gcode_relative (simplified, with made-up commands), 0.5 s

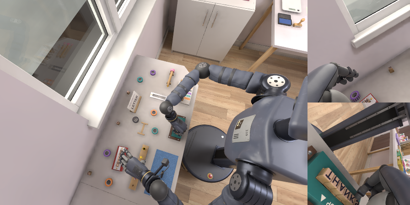R 361 84 819, -7 41 -91, -99 -13 2, 6, tips 15 31 124, 16 58 126, 6 45 63, -10 43 56, -22 42 51. L 519 321 934, 36 -22 -91, -93 1 -37, 96, tips 15 12 123, 21 -106 124, 4 -106 125, -13 -107 122, -28 -104 102. Base. Camera 407 282 1720, 18 -32 -93, -90 -44 -2

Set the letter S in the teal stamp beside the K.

T1 G91 G1 X-0.8 Y-0.1 Z10.7 A0.0 B0.0 C0.0 S22.9
T1 M100 (thumb) -0.2 -8.2 0.2
T1 M100 (index) -1.3 14.0 0.2
T1 M100 (middle) 0.1 -0.2 4.9
T1 M100 (ring) 0.1 -2.5 6.4
T1 M100 (little) -0.4 -1.2 3.3
